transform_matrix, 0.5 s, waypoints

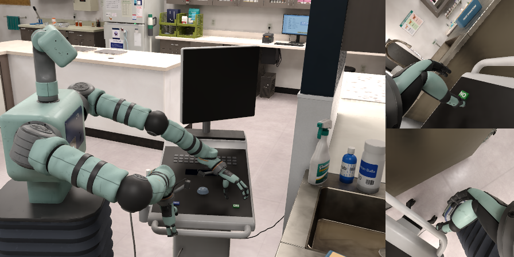R 402 -27 993, 21 65 -73, -5 -74 -67, 53, tips 12 6 104, 18 73 106, 4 72 105. L 637 184 980, 26 -17 -95, -79 52 -31, 70, tips 13 2 104, 18 -80 105, 3 -81 106. Camera 440 -1189 1760, 1 94 -34, 100 -1 2
right matrix: 0.976 -0.045 0.213 0.402 -0.176 -0.740 0.650 -0.027 0.128 -0.671 -0.730 0.993; gripper: 0.053; thumb: 0.012 0.006 0.104; index: 0.018 0.073 0.106; middle: 0.004 0.072 0.105
left matrix: -0.553 -0.792 0.257 0.637 -0.833 0.525 -0.175 0.184 0.004 -0.311 -0.950 0.980; gripper: 0.070; thumb: 0.013 0.002 0.104; index: 0.018 -0.080 0.105; middle: 0.003 -0.081 0.106

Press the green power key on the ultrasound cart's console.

right matrix: 0.976 -0.045 0.213 0.402 -0.176 -0.741 0.649 -0.027 0.129 -0.671 -0.731 0.992; gripper: 0.054; index: 0.018 0.072 0.106; middle: 0.003 0.072 0.105
left matrix: -0.553 -0.792 0.257 0.638 -0.833 0.525 -0.175 0.187 0.004 -0.311 -0.950 0.979; gripper: 0.069; thumb: 0.017 -0.001 0.105; index: 0.018 -0.083 0.105
